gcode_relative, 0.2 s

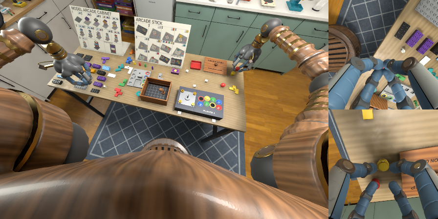R 789 -487 882, 0 0 -100, 89 46 0, 42, tips 0 -31 179, 31 0 179, 0 30 179, -31 0 179. L 454 519 988, 0 0 -100, 35 94 0, 5, tips 0 12 178, 13 0 177, 0 -12 178, -11 0 178. Base. Camera 86 16 1521, 41 4 -91, 11 -99 1

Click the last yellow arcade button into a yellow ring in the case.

T1 G91 G1 X0.0 Y0.2 Z-9.7 A0.0 B0.0 C0.0 S41.7
T2 G91 G1 X0.0 Y0.0 Z0.0 A0.0 B0.0 C0.0 S0.0
